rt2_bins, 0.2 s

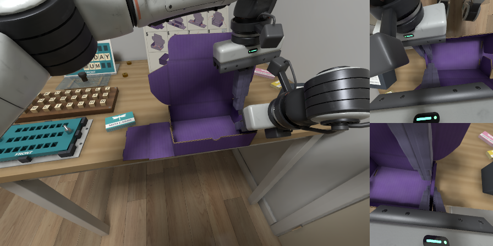R 479 -143 25, 59 14 -80, 23 -97 0, 9. L 494 -120 93, 5 -14 -99, -26 95 -15, 0. Base. Head 4 44. Camera 152 5 342, 72 5 -70, 7 -100 0

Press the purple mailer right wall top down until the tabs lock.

0 128 128 128 128 128 128 242 131 120 118 127 127 122 255 128 128 128 128 128
